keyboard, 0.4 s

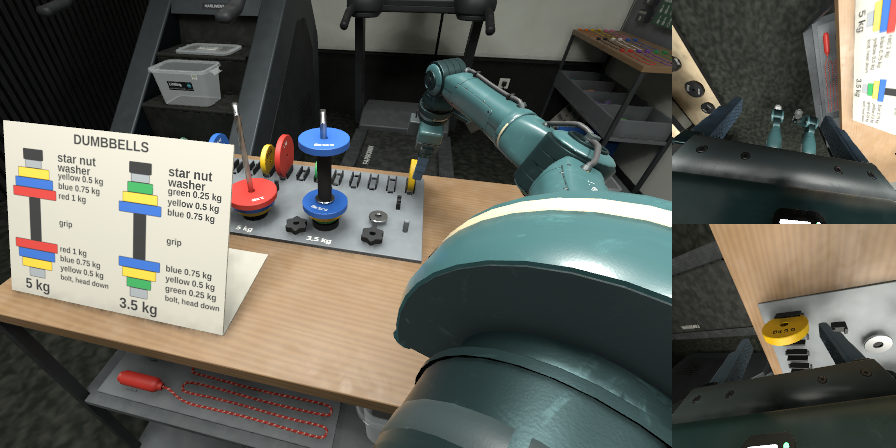R 199 377 711, -3 96 27, -21 26 -94, 93. L -508 162 120, 0 100 0, 66 0 75, 110. Base. Head -49 39. Camera 479, 0 63 78, 100 0 0

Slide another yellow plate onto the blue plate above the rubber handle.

R> f41 w11
